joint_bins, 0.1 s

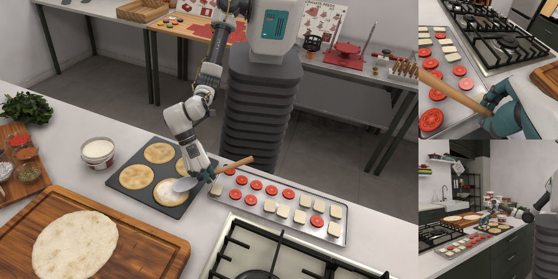R joints 30 9 82 39 -84 -14, 566 -184 53, -14 32 -94, 91 40 0, 11, tips 16 32 124, 24 58 125, 6 58 125, -10 43 56, -22 42 51. Torso joints 449. Base. Camera 1224 -161 758, -77 -4 -64, -10 99 6

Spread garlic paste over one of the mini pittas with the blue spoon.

126 134 130 134 128 128 0 128 128 128 128 128 128 128 128 128 128 128 128 128 128 128 128 128 128 128
